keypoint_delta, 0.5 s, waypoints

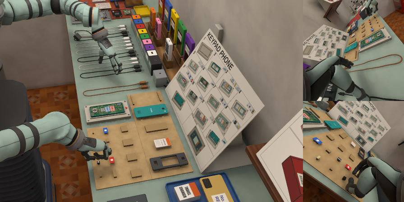R -135 887 706, 5 100 1, 99 -5 12, 5, tips 15 27 90, 15 52 91, 6 37 62. L -138 850 1142, 0 100 0, -76 0 66, 81, tips 13 10 103, 18 -89 104, 3 -90 105. Base. Camera 922, 2 67 74, 100 -4 0

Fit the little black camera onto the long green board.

R499517506506499500497499500t500500500i500500500m500500500 L500500500501501500501500500 B500500500
